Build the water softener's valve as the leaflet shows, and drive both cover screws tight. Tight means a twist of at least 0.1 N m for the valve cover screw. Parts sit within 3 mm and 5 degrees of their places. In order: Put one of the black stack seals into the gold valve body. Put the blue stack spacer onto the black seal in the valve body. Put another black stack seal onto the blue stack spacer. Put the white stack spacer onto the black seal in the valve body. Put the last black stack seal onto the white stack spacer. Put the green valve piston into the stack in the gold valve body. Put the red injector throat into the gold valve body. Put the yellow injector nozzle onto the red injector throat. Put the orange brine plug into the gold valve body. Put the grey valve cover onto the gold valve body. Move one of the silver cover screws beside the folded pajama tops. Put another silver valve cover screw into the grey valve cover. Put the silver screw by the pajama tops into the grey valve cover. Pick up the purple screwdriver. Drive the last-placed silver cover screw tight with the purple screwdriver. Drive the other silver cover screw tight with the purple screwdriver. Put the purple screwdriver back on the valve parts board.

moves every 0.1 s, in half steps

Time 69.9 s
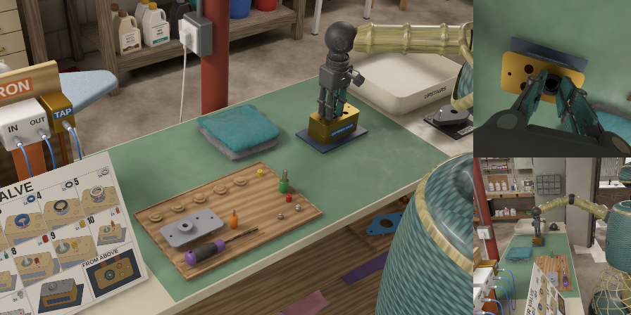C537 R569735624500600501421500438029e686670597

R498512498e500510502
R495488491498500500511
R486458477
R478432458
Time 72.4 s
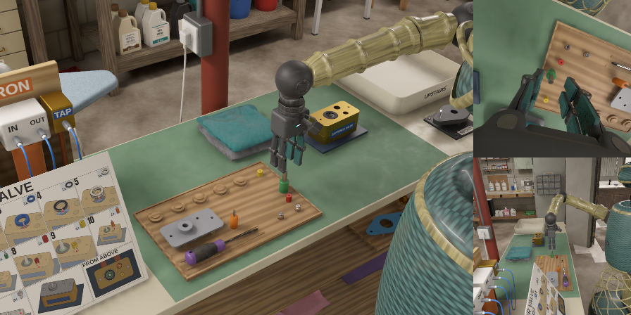C537 R533730557500600500421500438039e643657601

R502528500
R502534500
R502538500
R500534500
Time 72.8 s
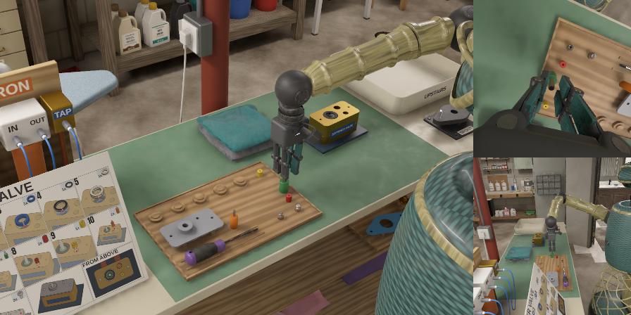C537 R533737557500600500421500438021e643660601

R500524500
R500514498
R500506498
R500502500
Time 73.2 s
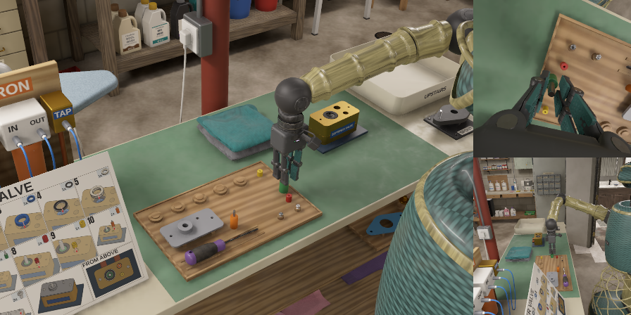C537 R533741557500600500421500438021e642662602

hold
R500500500500500500479
hold
hold
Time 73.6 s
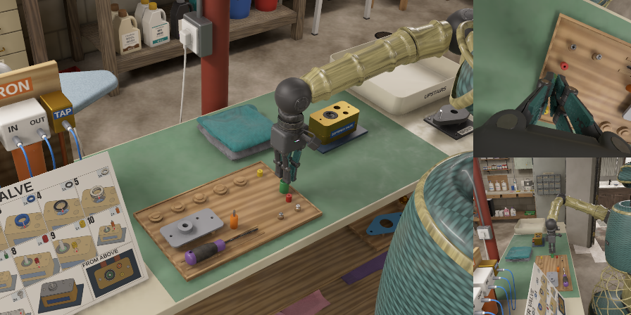C537 R533741557500600500421500438005e642662602

hold
R500494500
R498484498
R498472498
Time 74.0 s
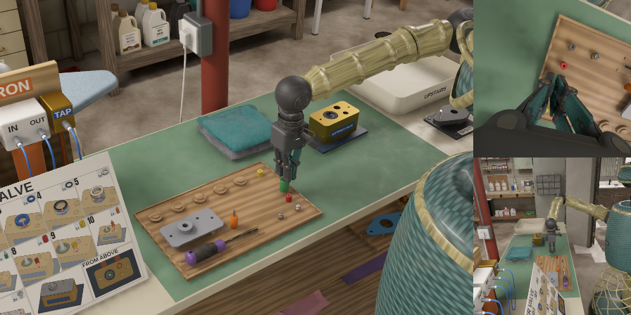C537 R533739557500600500421500438005e643661602

R500460500
R500458500
R500468500e504494498
R500480500
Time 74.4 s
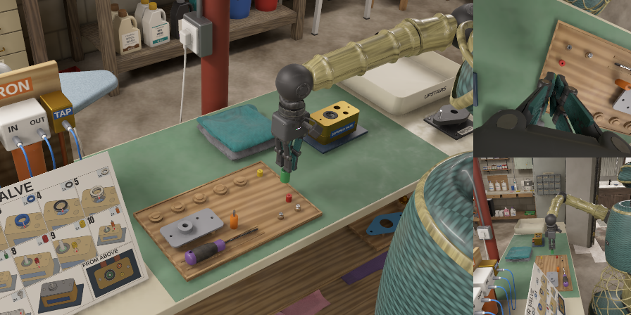C537 R533732557500600500421500438004e644658601

R500492500
hold
hold
R500494500
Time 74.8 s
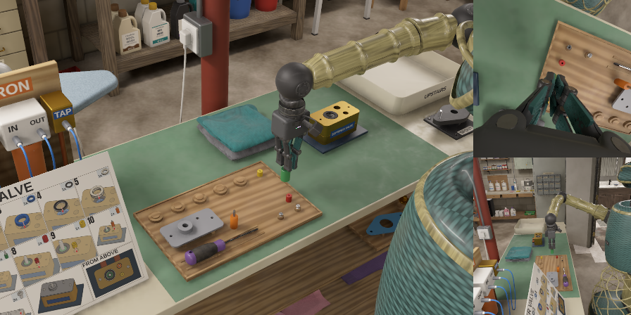C537 R533731557500600500421500438004e644658601

R500486500
R502468502
R503452508
R512438521
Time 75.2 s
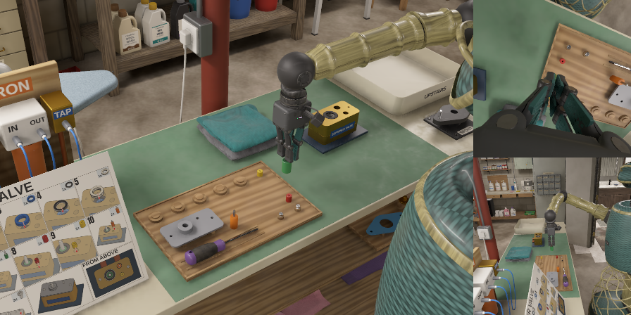C537 R534723559500600500421500438004e646655600

R522432538
R534436562
R544450581
R553470596
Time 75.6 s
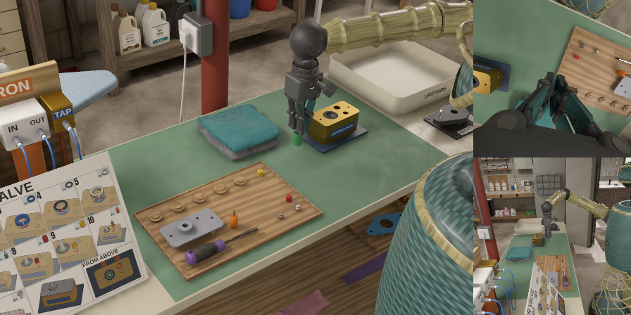C537 R542711573500600499421499438004e657652599

R558486606e573524497
R560494610e571530497
R562500610e567526494
R562502610502500498500e561524494
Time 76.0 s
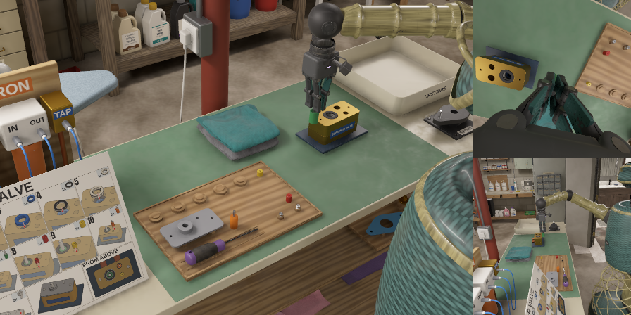C537 R553710594499600499421499438004e673658598

R560504608e553524493
R556512602e545524494
R551520591
R541532572
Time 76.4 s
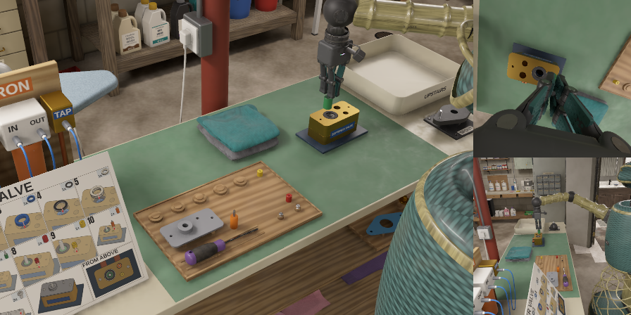C537 R566713618500600499421499438004e683663597

R529542553
R515542532
R507536515
R502524504
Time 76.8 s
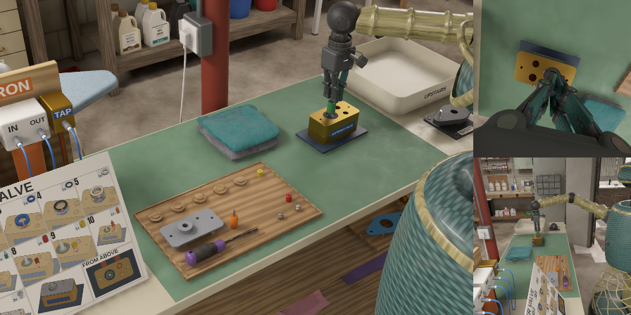C537 R569722624500600500421500438004e686666597

R500512500
hold
hold
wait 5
R500502498
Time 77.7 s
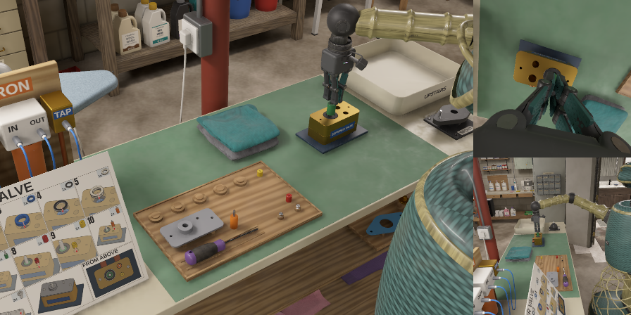C537 R569723624500600500421500438004e686667597

R500506498
R500510498
R500514500
R500518500
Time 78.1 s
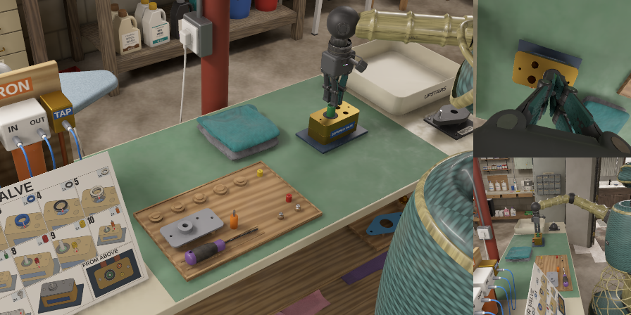C537 R569724624500600500421500438004e686668597

R500526498
R500532498
R500534498
R500534500
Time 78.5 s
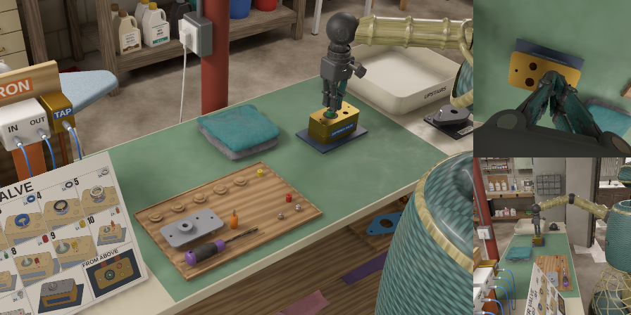C537 R569729624500600500421500438004e686669597

R500532500
R500526500
R500520498
hold
